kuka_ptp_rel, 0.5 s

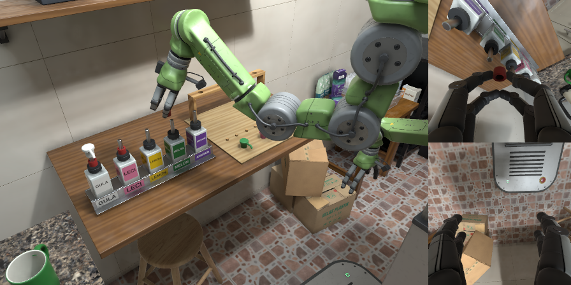R joints -3 -53 53 69 157 81 70, 252 -187 713, 0 0 -100, 0 100 0, 126, tips 18 -74 147, 18 74 147, -18 74 147, -18 -74 147. L joints 30 6 62 67 113 145 46, 518 495 1145, 27 32 -91, -76 65 0, 18, tips 18 16 146, 18 -17 146, -18 -6 142, -18 6 142. Torso joints 793. Base. Camera -244 773 1584, 70 -41 -58, -53 -85 -3

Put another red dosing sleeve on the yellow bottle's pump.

R: PTP_REL {A1 0.11, A2 -0.05, A3 -0.01, A4 0.03, A5 0.05, A6 -0.06, A7 -0.09}
L: PTP_REL {A1 5.17, A2 8.81, A3 -10.28, A4 -2.57, A5 6.96, A6 -7.96, A7 5.39}
L: GRIP(2.8)
L: SET_thumb({thumb_x 0.0, thumb_y -2.7, thumb_z -0.1})
L: SET_index({index_x 0.0, index_y 2.2, index_z -0.7})
L: SET_middle({middle_x 0.0, middle_y 2.8, middle_z -0.8})
L: SET_ring({ring_x 0.0, ring_y -1.2, ring_z -0.6})
